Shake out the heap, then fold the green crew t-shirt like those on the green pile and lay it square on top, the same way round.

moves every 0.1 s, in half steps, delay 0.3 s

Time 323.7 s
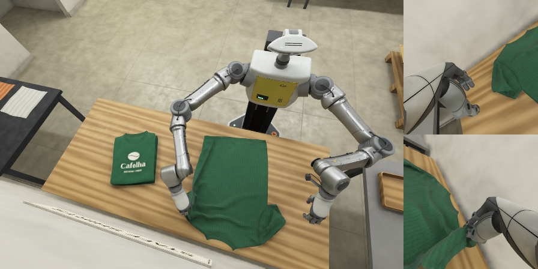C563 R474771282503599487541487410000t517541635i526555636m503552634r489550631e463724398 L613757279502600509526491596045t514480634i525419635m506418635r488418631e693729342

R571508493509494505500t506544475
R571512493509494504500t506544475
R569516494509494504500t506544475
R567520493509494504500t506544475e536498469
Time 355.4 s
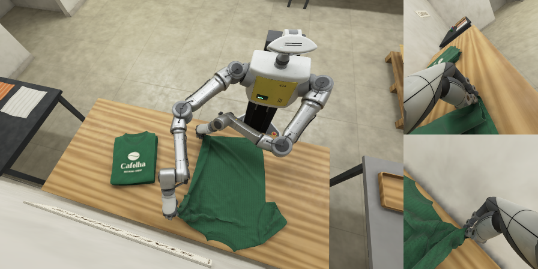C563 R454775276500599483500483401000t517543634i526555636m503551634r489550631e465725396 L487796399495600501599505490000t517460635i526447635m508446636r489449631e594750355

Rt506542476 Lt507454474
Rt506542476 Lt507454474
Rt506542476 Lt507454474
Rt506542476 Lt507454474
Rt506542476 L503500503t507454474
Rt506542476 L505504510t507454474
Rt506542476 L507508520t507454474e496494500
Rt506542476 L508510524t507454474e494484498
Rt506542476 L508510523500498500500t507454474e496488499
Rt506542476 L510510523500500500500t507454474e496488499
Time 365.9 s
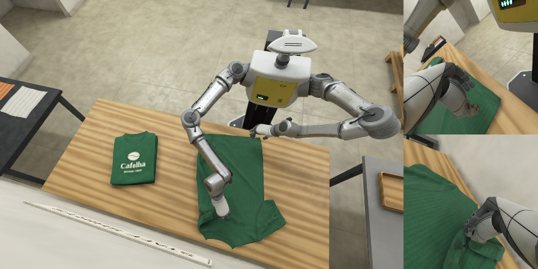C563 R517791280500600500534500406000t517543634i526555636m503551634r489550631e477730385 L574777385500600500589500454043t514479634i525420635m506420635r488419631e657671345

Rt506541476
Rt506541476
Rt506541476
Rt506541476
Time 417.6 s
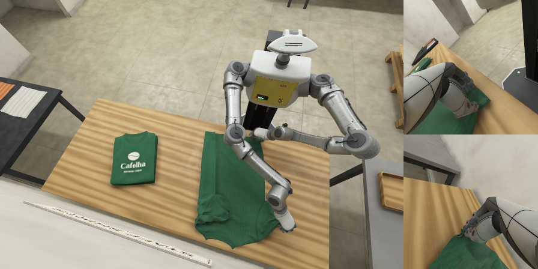C563 R593791265504600494546493412000t517542634i526553635m504552635r489551632e531733364 L576798391499600501586501449033t515474634i526425636m506426635r489426631e655699334

Rt506542476 L500522506t500499501
Rt506542476 L499526504
Rt506542476 L499526504
Rt506542476 L499518502
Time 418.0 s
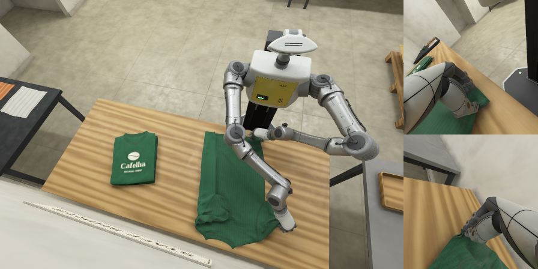C563 R593791265504600494546493412000t517542634i526553635m504552635r489551632e531733364 L576800391499600501587501450032t515474634i525425636m506425635r489425631e656703333

Rt506542476 Lt500499500
Rt506542476
Rt506542476 Li500500499
Rt506542476 Lt500497499i500503499m500501500r500502500
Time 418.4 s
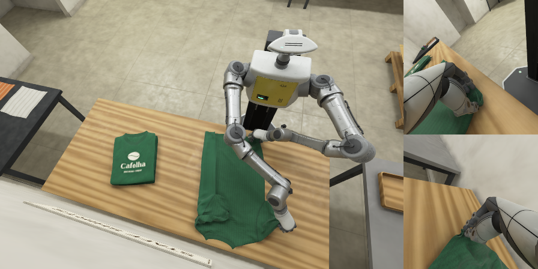C563 R593791265504600494546493412000t517542634i526553635m504552635r489551632e531733364 L576803391499600501587501450032t515473634i525426636m507426635r489425631e655706333

Rt506542476 Lt501494500i500506500m500505500r500505500
Rt506542476 Li500504500r500505500
Rt506542476 Li500504500m500505500r500505500
Rt506542476 Lt501495500i500505500m500505500r500505500
Rt506542476 Lt501495500m500505500r500505500
Rt506542476 Lt501495500i500505500m500505500r500505500
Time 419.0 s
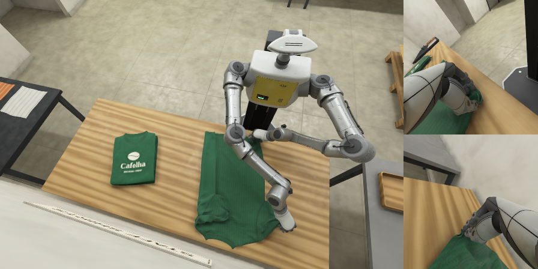C563 R593791265504600494546493412000t517542634i526553635m504552635r489551632e531733364 L576803391499600501587501450023t515469635i525430635m507430635r489431631e655706333

Rt506542476 Lt501495500i500506500m500505500r500505500
Rt506542476 Lt501495500i500506500m500505500r500505500
Rt506542476 Lt501494500i500506500m500505500r500506500
Rt506542476 Lt501494500i499506500m500505500r500506500
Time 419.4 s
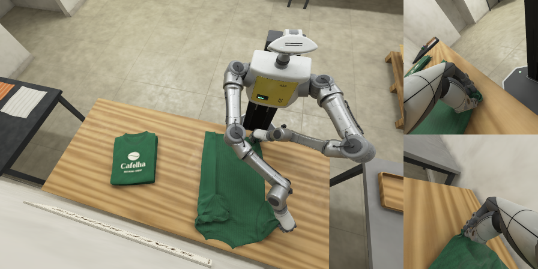C563 R593791265504600494546493412000t517542634i526553635m504552635r489551632e531733364 L576803391499600501587501450012t516464635i525436636m507436635r489437632e655706333

Rt506542476 Lt501493500i499507500m500505500r500506500
Rt506542476 Lt500498499i499507499m500505500r500506500
Rt506542476 Li500507498m500506500
Rt506542476 Lm500506500
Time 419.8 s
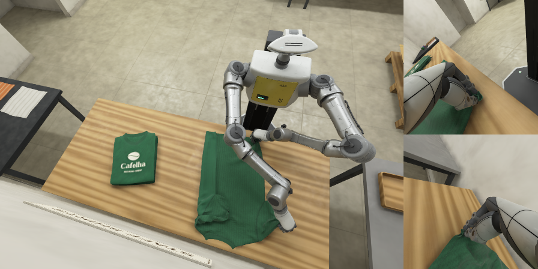C563 R593791265504600494546493412000t517542634i526553635m504552635r489551632e531733364 L576803391499600501587501450003t517461636i525442636m507441636r489444632e655706333

Rt506542476 Lt501490498i499505499m500502499
Rt506542476 Lt503473490i496512495m499505496
Rt506542476 Lt506459480i494520490m499509493
Rt506542476 Lt507454475i493524487m499512493
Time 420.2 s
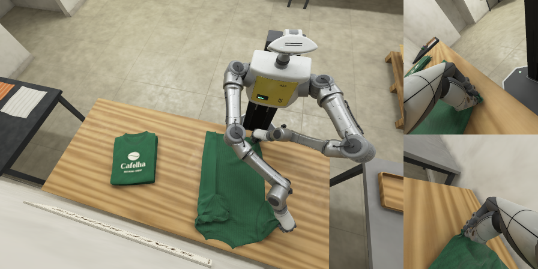C563 R593791265504600494546493412000t517542634i526553635m504552635r489551632e531733364 L576803391499600501587502450000t516462635i526447635m507446636r489448632e655706333

Rt506542476 L499506502t506455475
Rt506542476 Lt506455475
Rt506542476 Lt506455475
Rt506542476 Lt506455475
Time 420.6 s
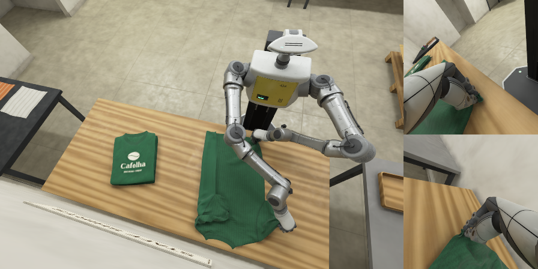C563 R593791265504600494546493412000t517542634i526553635m504552635r489551632e531733364 L576803391499600501587501450000t517460635i526447635m508446635r489448632e655706333

Rt506542476 Lt506455475m497513493
Rt506542476 Lt506455475
Rt506542476 L499506502t506456476
Rt506542476 Lt506457476m503508496
Rt506542476 Lt506457476
Rt506542476 Lt506457476m501509495
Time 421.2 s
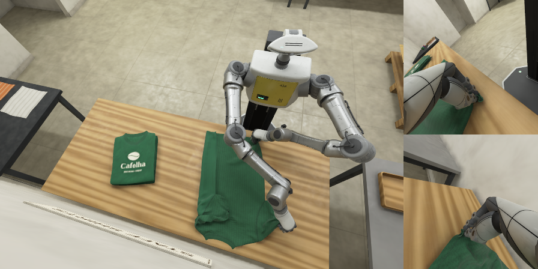C563 R593791265504600494546493412000t517542634i526553635m504552635r489551632e531733364 L576804391499600501587501450000t517458634i526446636m503450633r489450631e655706333

Rt506542476 Lt506457476
Rt506542476 Lt506457475m499511494
Rt506542476 Lt506458476i491526486
Rt506542476 Lt506458476
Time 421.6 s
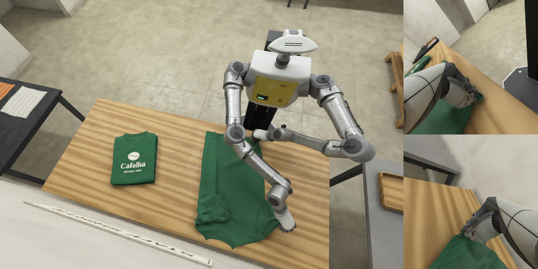C563 R593791265504600494546493412000t517542634i526553635m504552635r489551632e531733364 L576804391499600501587501450000t517457634i526446636m504448634r489449632e655706333

Rt506542476 L499504502t506458476
Rt506542476 L495494502t506458476
Rt506542476 L490480505t506458476
Rt506542476 L485470505t506458476
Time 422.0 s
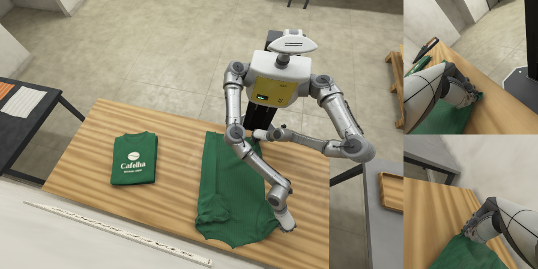C563 R593791265504600494546493412000t517542634i526553635m504552635r489551632e531733364 L576804391499600501587501450000t517456634i527445636m506448634r489449632e655706333

Rt506542476 L486466503t506458476
Rt506542476 L490478503t506458476
Rt506542476 Lt506458476
Rt506542476 Lt506458476
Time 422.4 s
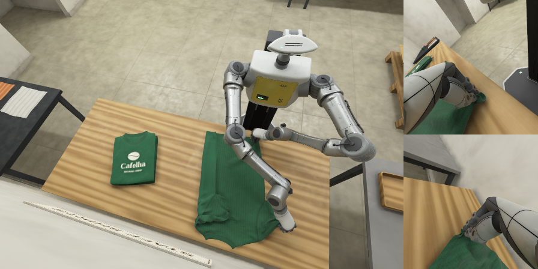C563 R593791265504600494546493412000t517542634i526553635m504552635r489551632e531733364 L574799391499600501587501450000t517456634i527445636m506448634r489449632e653700334

Rt506542476 Lt506458476
Rt506542476 Lt506458476
R499498504t506542476 L499500502t506458476
R488484504t506542476 L493496502t506458476
R477466504500502500500t506542476 L486490503500498500500t506458476
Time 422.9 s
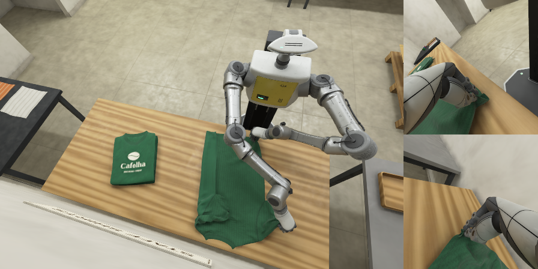C563 R593791265504600494546493412000t517542634i526553635m504552635r489551632e531733364 L573797392499600501587501450000t517456634i527445636m506448634r489449632e653699334

R468454505t506542476 L483488504t506458476
R470454506500502500500t506542476 L483486504500498500500t506458476
R470456506t506542476 L484486502500496500500t506458476
R470456506500502500500t506542476 L484486502t506458476
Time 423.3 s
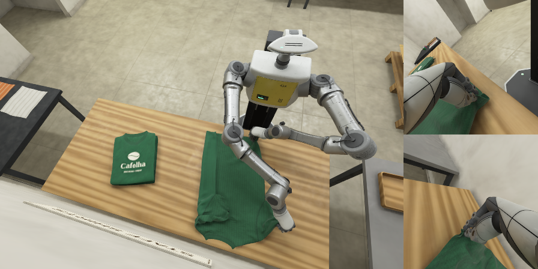C563 R589785266504600494545493411000t517542634i526553635m504552635r489551632e527730364 L571795392499600501587501451000t517456634i527445636m506448634r489449632e651697334

R470454506t506542476 L483486504498498499500t506458476
R468454505499502502500t506542476 L481486504498498499500t506458476
R459458506t506542476 L479488505498496499500t506458476
R451462505500502500500t506542476e463472507 L479486505500496500500t506458476
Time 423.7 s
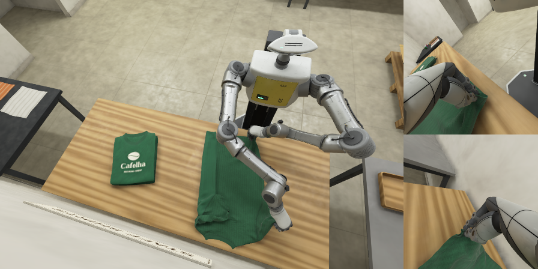C563 R583776266503600493544493411000t517542634i526553635m504552635r489551632e520725365 L567792392499600501588501452000t517456634i527445636m506448634r489449632e648694335

R444464506501504498500t506542476 L477486504500496500500t506458476
R444462506t506542476 L476486506500496500500t506458476e478480507
R446466507502502501500t506542476 L476486506500496500500t506458476
R444464506502502501500t506542476 L477486504500496500500t506458476
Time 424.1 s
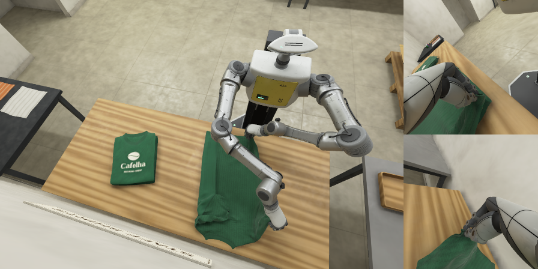C563 R574767267503600493543492410000t517542634i526553635m504552635r489551632e512719367 L563789392500600500589500455000t517456634i527445636m506448634r489449632e644691336

R441474508500504500500t506542476 L474490505500496500500t506458476
R437484508t506542476 L473494504500496500500t506458476
R433492507500502500500t506542476e459494518 L471496504499496502500t506458476
R433492507500502500500t506542476e465488514 L473498504499496502500t506458476
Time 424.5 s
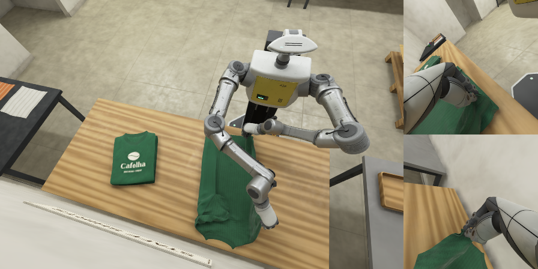C563 R562761268503600493541493409000t517542634i526553635m504552635r489551632e504716369 L558786393500600501590500457000t517456634i527445636m506448634r489449632e639688337

R435492507502502501500t506542476 L472498506500496500500t506458476
R437492508502502501500t506542476 L473498504500496500500t506458476
R435500507500504500500t506542476 L473500504500496500500t506458476
R437512508t506542476 L474506505499494502500t506458476
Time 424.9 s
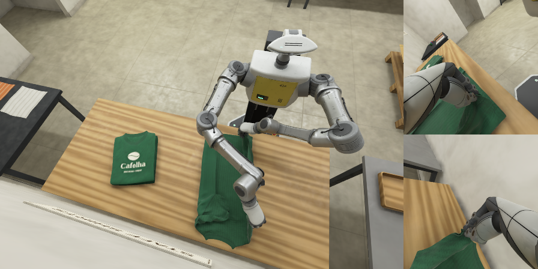C563 R549759269503600493540493408000t517542634i526553635m504552635r489551632e495714373 L552785394500600501592500460000t517456634i527445636m506448634r489449632e634688338

R437520508499504502500t506542476 L473510504t506458476
R438522506t506542476 L474510505500496500500t506458476
R438520506500502500500t506542476 L474510505500496500500t506458476
R439522509500502500500t506542476 L474510505500496500500t506458476
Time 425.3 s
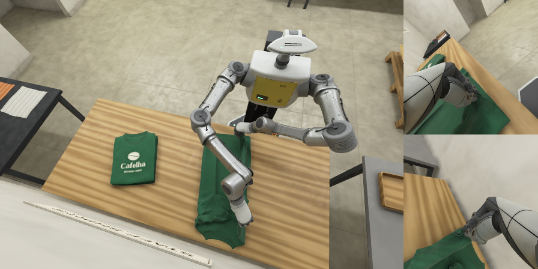C563 R535761270502600493538493408000t517542634i526553635m504552635r489551632e488716377 L546786394499600500593501463000t518456634i527445636m506448634r489449632e629689339

R441528508500504500500t506542476 L477514504499496502500t506458476
R448538506t506542476e480518514 L477516504499496502500t506458476
R453544506500502500500t506542476e484518509 L479520505500496500500t506458476
R453546506500504500500t506542476e486520509 L481520504500496500500t506458476
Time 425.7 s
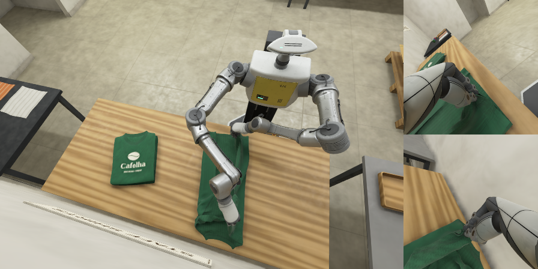C563 R522765271502600493536493407000t517542634i526553635m504552635r489551632e482719381 L541788395500600500594500465000t518456634i527445636m506448634r489449632e624692339

R452546507t506542476 L481522504500496500500t506458476
R453544506t506542476 L481520504499496502500t506458476
R459548506499504502500t506542476 L483522504499494502500t506458476
R468552505t506542476 L488522504500494500500t506458476
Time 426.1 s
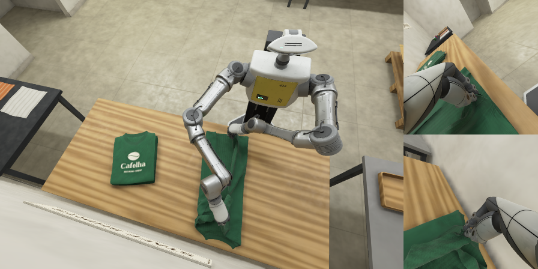C563 R512774272503600493534493406000t517542634i526553635m504552635r489551632e478723383 L537792395500600501595500468000t518456634i527445636m506448634r489449632e619697339

R474554505500504500500t506542476 L490524505500494500500t506458476
R477550504500504500500t506542476 L490522505500494500500t506458476
R484534502t506542476 L494514504t506458476
Rt506542476 Lt506458476
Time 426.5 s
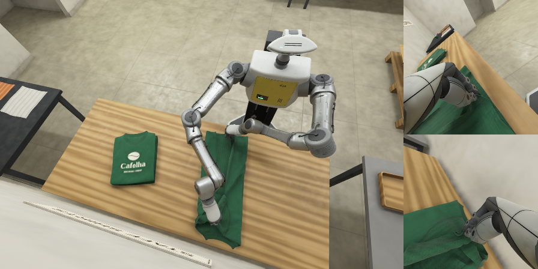C563 R505785272502600493532493405000t517542634i526553635m504552635r489551632e477729385 L533797396500600501596500472000t518455634i527445636m506448634r489449632e616703339

Rt506542476 L501502503t506458476
Rt506542476 Lt506458476
R501500503t506542476 Lt506458476
Rt506542476 Lt506458476
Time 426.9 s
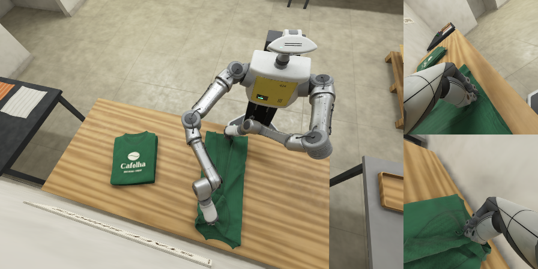C563 R503789273502600493531493405000t517542634i526553635m504552635r489551632e476731386 L532798396500600501596500473000t518455634i527445636m506448634r489449632e615706339

R510490502t506542476 Lt506458476
R530470499500498500500t506542476 Lt506458476
R547452494500496500500t506542476e515470484 Lt506458476
R553446495500496500500t506542476 Lt506458476
R555448495500496500500t506542476 Lt506458476
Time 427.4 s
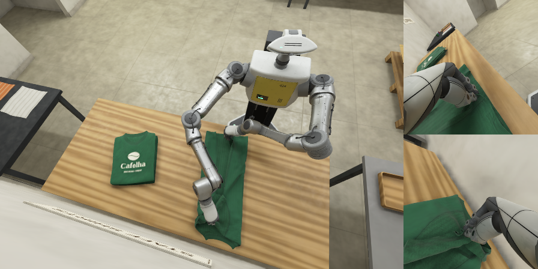C563 R505787272502600493531493405000t517542634i526553635m504552635r489551632e477730385 L532798396500600501596500473000t518455634i527445636m506448634r489449632e615706339

R555454495500496500500t506542476 Lt506458476
R558458494500494500500t506542476 Lt506458476
R558458494500494500500t506542476 Lt506458476
R557458496500496500500t506542476 Lt506458476
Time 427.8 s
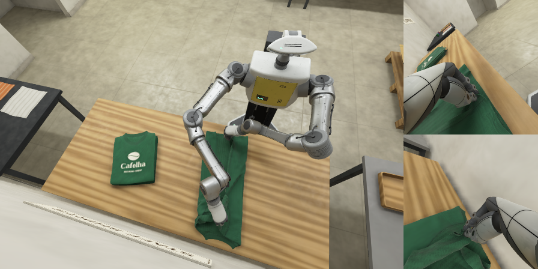C563 R516776271502600493534493406000t517542634i526553635m504552635r489551632e480724382 L532798396500600501596500473000t518455634i527445636m506448634r489449632e615706339

R557460496500496500500t506542476 Lt506458476
R560466495500494500500t506542476 Lt506458476
R562472494t506542476e533482481 Lt506458476
R566480495500496500500t506542476e536484479 Lt506458476
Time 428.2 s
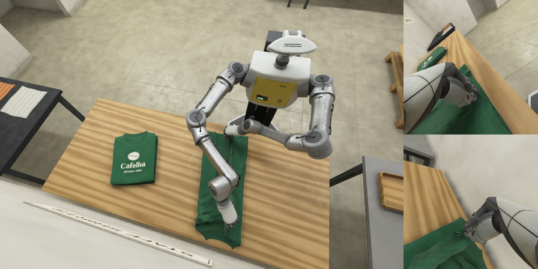C563 R527768270502600494537493407000t517542634i526553635m504552635r489551632e485720379 L532798396500600501596500473000t518455634i527445636m506448634r489449632e615706339

R566482495500494500500t506542476e538488480 Lt506458476
R566488495500494500500t506542476e540494479 Lt506458476
R564484495498496499500t506542476 Lt506458476
R563488496498496499500t506542476 Lt506458476
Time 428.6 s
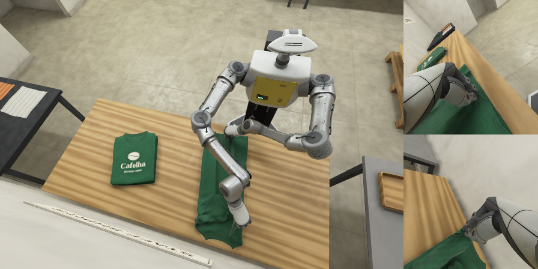C563 R540763268503600494541493409000t517542634i526553635m504552635r489551632e492717375 L532799396500600501596500473000t518455634i527445636m506448634r489449632e615706339

R561502498t506542477 Lt506458476
R557514496500496500500t506542477 Lt506458476
R553516495t506542476 Lt506458476
R533512498t506542476 Lt506458476
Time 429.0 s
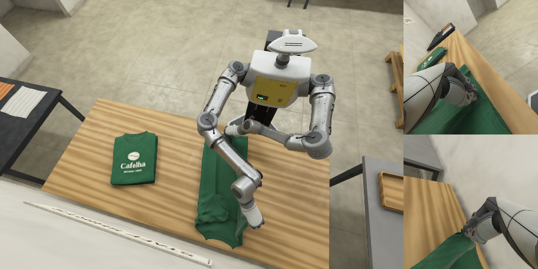C563 R553761267503600494543493410000t517542634i526553635m504552635r489551632e499716371 L532798396500600501596500473000t518455634i527445636m506448634r489449632e615706339

R489506502t506542476 Lt506458476
R449502504t506542476 Lt506458476
R431500506t506542476e462500515 Lt506458476
R435504507t506542476e464496516 Lt506458476
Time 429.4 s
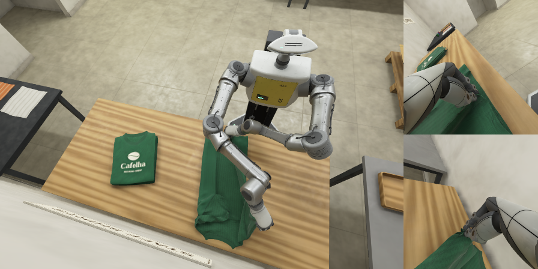C563 R559764266503600494545493411000t517542634i526553635m504552635r489551632e503718370 L533798396500600501596500473000t518455634i527445636m506448634r489449632e615706339

R441512508t506542476 Lt506458476
R448520508t506542476 Lt506458476
R448520508t506542476 Lt506458476
R448522508t506542476 Lt506458476
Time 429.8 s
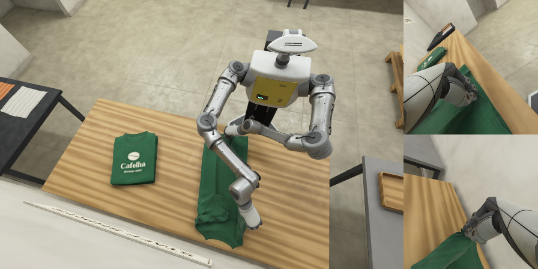C563 R545765267503600493544493411000t517542634i526553635m504552635r489551632e495718373 L532799396500600501596500473000t518455634i527445636m506448634r489449632e615706339

R448522508t506542476 Lt506458476
R452526507t506542476 Lt506458476
R457534507t506542476 Lt506458476
R459538506t506542476 Lt506458476
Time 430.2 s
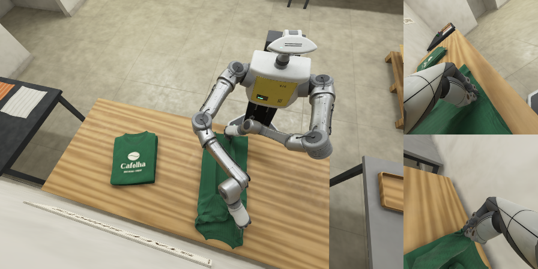C563 R535769268503600493544493411000t517542634i526553635m504552635r489551632e490721376 L532798396500600501596500473000t518455634i527445636m506448634r489449632e615706339

R461540506t506542476 Lt506458476
R461540506t506542476 Lt506458476
R461540506t506542476 Lt506458476
R463540507t506542476 Lt506458476
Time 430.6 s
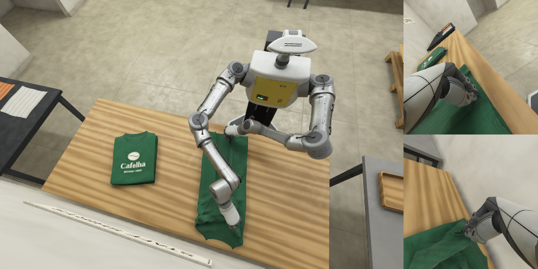C563 R526777269503600494544493411000t517542634i526553635m504552635r489551632e486726378 L532798396500600501596500473000t518455634i527445636m506448634r489449632e615706339

R467540507t506542476e493518506 Lt506458476
R470540506t506542476e497516503 Lt506458476
R473540504t506542476 Lt506458476
R477536504t506542476 Lt506458476
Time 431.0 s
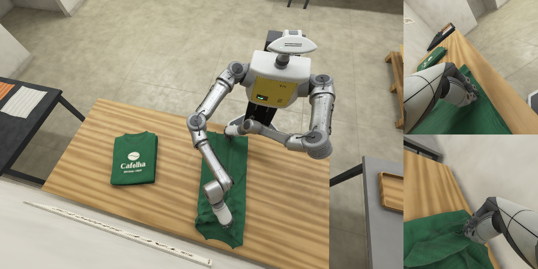C563 R518785270503600494544493411000t517542634i526553635m504552635r489551632e483730380 L532798396500600501596500473000t518455634i527445636m506448634r489449632e615706339

R489518502t506542476 Lt506458476
Rt506542476 Lt506458476
Rt506542476 Lt506458476
Rt506542476 Lt506458476
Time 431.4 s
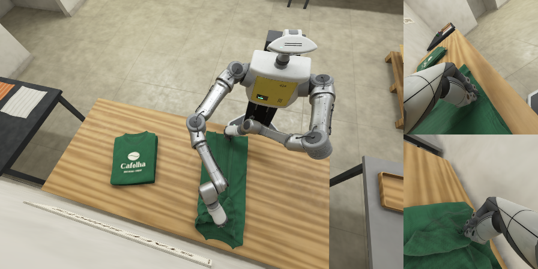C563 R513792270503600494544493411000t517542634i526553635m504552635r489551632e483733381 L532798396500600501596500473000t518455634i527445636m506448634r489449632e615706339

Rt506542476 Lt506458476
R499504504t506542476 L500502500t506458476
R493510506t506542476 L499506502t506458476
R489518506t506542476 L499508502498498499500t506458476
R486520508500498500500t506542476 L497510503t506458476
R486520508t506542476 L497510503t506458476
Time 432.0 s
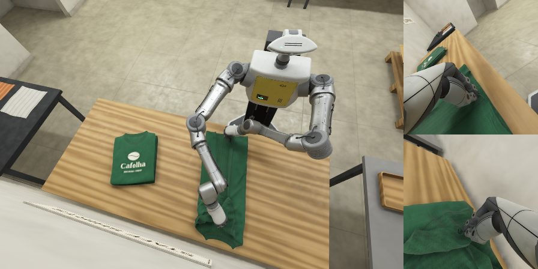C563 R512792271503600494544493411000t517542634i526553635m504552635r489551632e482734382 L532799396500600501596500473000t518455634i527445636m506448634r489449632e615706339

R486518508t506542476 L497510503t506458476
R492516505t506542476 L499508502t506458476
R496508505t506542476 Lt506458476
R501502503t506542476 Lt506458476
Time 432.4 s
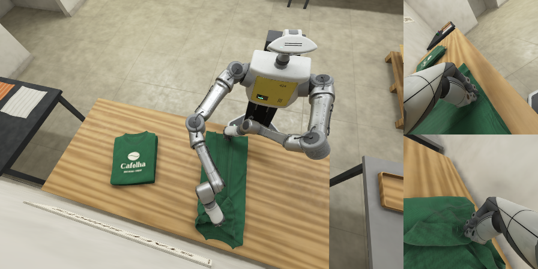C563 R509797272503600494545493411000t517542634i526553635m504552635r489551632e481736383 L531801396500600500597500474000t518455634i527445636m506448634r489449632e614708339

Rt506542476 Lt506458476
Rt506542476 Lt506458476
Rt506542476 Lt506458476
Rt506541477 Lt506459476
Rt503530485i495485492m501495496r500505500 L499500502t503470485i494518492m500503497r500494501
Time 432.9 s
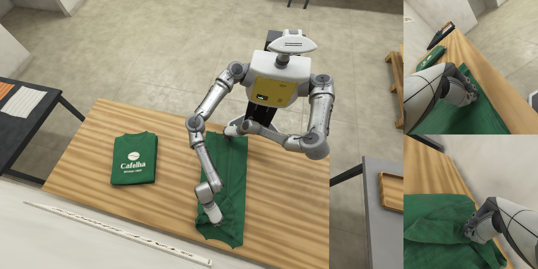C563 R509798272503600494545493411000t517542634i526553635m504552635r489551632e481737383 L531801397500600500597500474000t518455634i527445636m506448634r489449632e614708339

R501498503t499504497i500508501m502512501r500517501 L499500504t499498497i498496499m500487501r500485501
Rt497481500i499524500m502526501r500528501 L499498504t496521500i499479499m500476501r500475500
R499498502t496476501i499527501m502521501r500522500 L499498504t496527501i500478500m500479501
R499498502t496476501i499522499m501518500r500510499 L497498503t496526501i499479499m500482500r500490499
Rt498491500i499508499r500505499 Lt498510500i499492499m500492500r500493499
R500498504m500504500 L499498502t500501499
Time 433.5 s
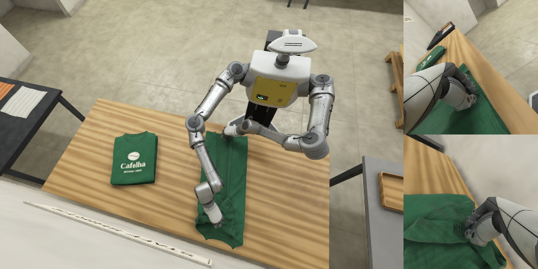C563 R508797272503600494545493411027t515530634i526573636m506573636r489576633e481737383 L531801397500600500597500474027t515470634i525428636m506427635r489426632e613708339

R500498504502500501500t500501500i500499500 L499498502t500498500
Ri500499500 L497498503
R501498503
R501498503 L499498502499500502500
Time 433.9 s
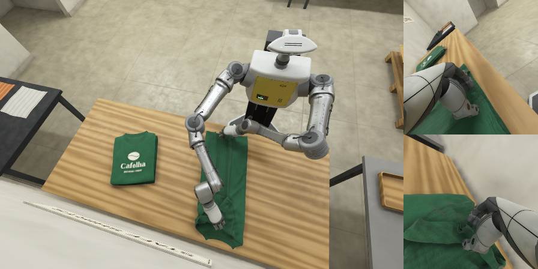C563 R508797273503600494545493411044t514520634i525581635m507581635r489580632e481736383 L530800397500600500597500474044t514479634i524419635m506419635r489419631e613708339

R499498502 L499498502
R499498502
hold
hold
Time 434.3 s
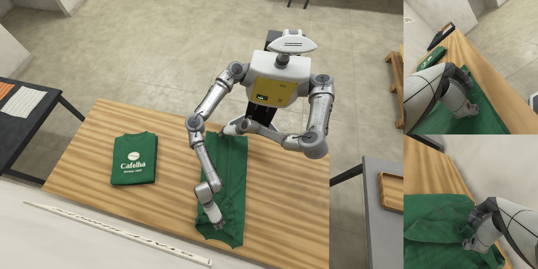C563 R508797273503600494545494411043t514521634i525581635m507580635r489581632e481736383 L529800397499600500597500474043t514479634i524419635m506419635r489419631e613708339

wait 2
R502476505500502500500 L503478499e503468503
R503454508498504499500 L505456493500498500500e505442508
R503438508 L505444491e508430512
R506444511497502501500 L509448488501496498500e516438508
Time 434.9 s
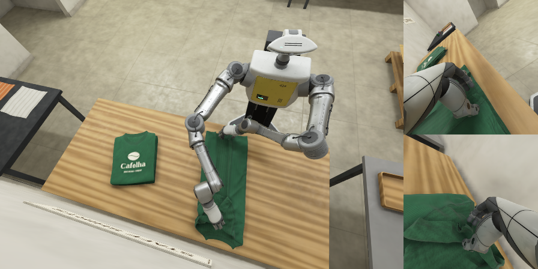C563 R508795273503600495545494411043t514521634i525581635m507580635r489581632e480735383 L529798397499600500597500474043t514479634i524419635m506419635r489419631e613706340

R515458529500506500500 L529460464500488500500
R523478552502508501500 L549472440501480503500
R528486562502508501500e456478537 L561478425500474504500
R531488565502508501500e461480534 L564480422499474504500
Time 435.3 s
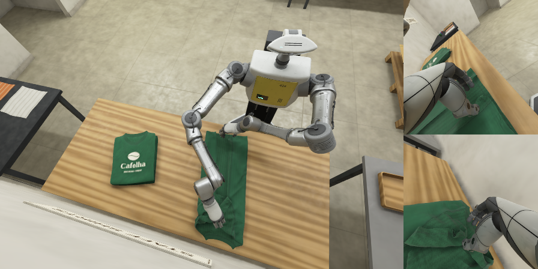C563 R509784276503600493542493410043t514521634i525580635m507580635r489581632e475729386 L532788393500600500598500478043t514479634i524419635m506419635r489419631e618694340

R531486565504508500500e468490533 L564480424499474504500
R529484565504508500500e471492532 L562478423499474502500
R529488565503508499500 L563482426501474503500
R529488565502508501500 L561480425499474502500
